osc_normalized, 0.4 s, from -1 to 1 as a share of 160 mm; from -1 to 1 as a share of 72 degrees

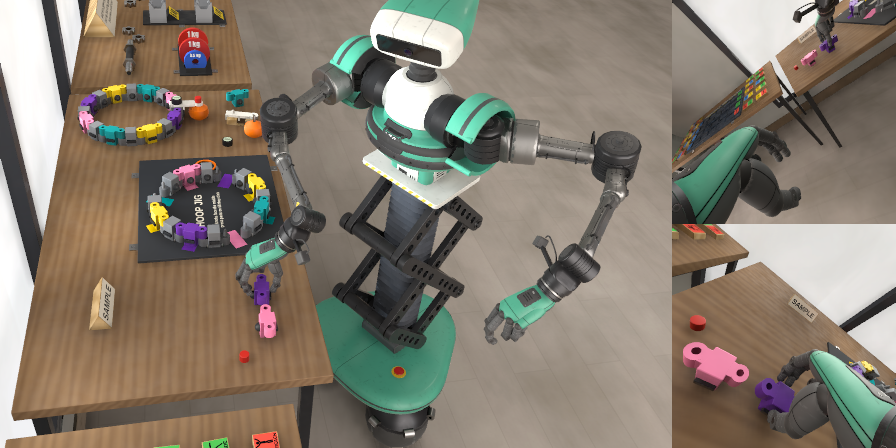R 570 37 46, 0 0 -100, 81 -59 0, 41, tips 15 18 125, 24 74 126, 6 75 125, -10 40 66, -21 39 59. L 308 538 136, 1 -2 -100, -91 41 -2, 44, tips 16 -17 124, 24 -76 125, 7 -77 125, -10 -40 66, -21 -39 60. Base. Camera 1311 977 1187, -57 -55 -62, -73 67 8

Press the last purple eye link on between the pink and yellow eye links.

[0.000, 0.000, 0.000, 0.000, 0.000, 0.000, 0.64, 0.007, 0.041, -0.012, -0.006, -0.023, -0.005, 0.001, -0.018, -0.007, 0.000, 0.000, -0.006, -0.001, 0.003, -0.007, 0.000, 0.000, 0.000, 0.000, 0.000, 0.000, 0.09, 0.000, 0.000, 0.000, 0.000, 0.000, 0.000, 0.000, 0.000, 0.000, 0.000, 0.000, 0.000, 0.000, 0.000, 0.000, 0.000, 0.000, 0.000]
